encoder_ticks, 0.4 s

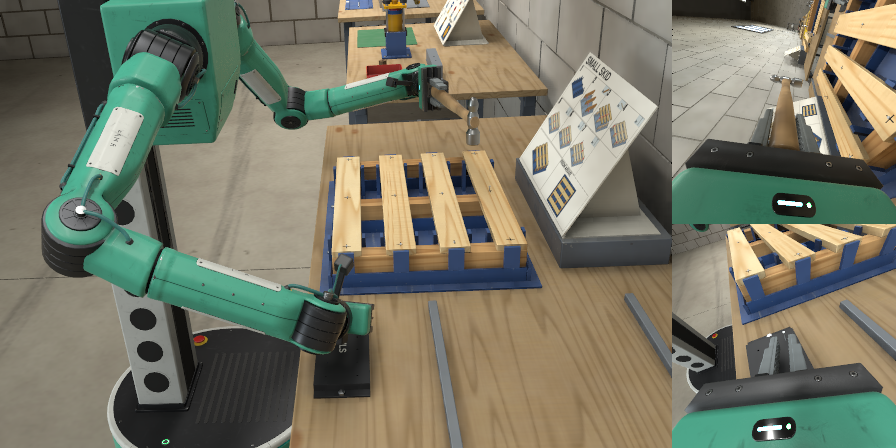R joints -27 67 3 91 -44 68 -106, 402 -459 44, 22 86 -46, 97 -25 -1, 14. L joints 23 32 -13 90 123 -65 15, 625 191 230, 22 -97 7, 1 -7 -100, 32. Torso joints 644. Base. Camera 448 -1526 749, -5 89 -45, 100 3 -6
1745,2809,2081,3085,1544,2816,847,14,2307,2409,1896,3072,3446,1305,2222,32,644,0,0,2048

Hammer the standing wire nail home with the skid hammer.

1748,2809,2079,3084,1543,2816,847,14,2087,2448,1972,3266,3421,1437,2215,0,645,0,0,2048
